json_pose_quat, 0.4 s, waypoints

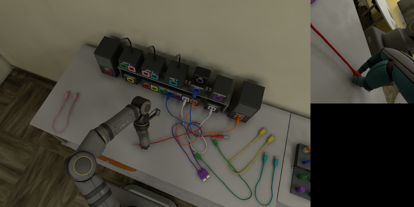R 377 83 19, -8 13 -99, -85 -53 0, 2, tips 14 29 104, 13 50 105, 5 38 53. Base. Camera 164 -71 1000, 39 17 -91, 37 -93 -1
{"arm": {"position": [0.377, 0.083, 0.019], "rotation": [0.037, -0.871, 0.485, 0.067], "gripper": 0.002, "thumb": [0.014, 0.029, 0.104], "index": [0.013, 0.050, 0.105], "middle": [0.005, 0.038, 0.053]}, "base": [0.000, 0.000, 0.000]}

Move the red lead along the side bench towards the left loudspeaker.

{"arm": {"position": [0.376, 0.083, 0.014], "rotation": [0.038, -0.871, 0.485, 0.066], "gripper": 0.004, "thumb": [0.014, 0.028, 0.104], "index": [0.013, 0.051, 0.105], "middle": [0.005, 0.038, 0.052]}}
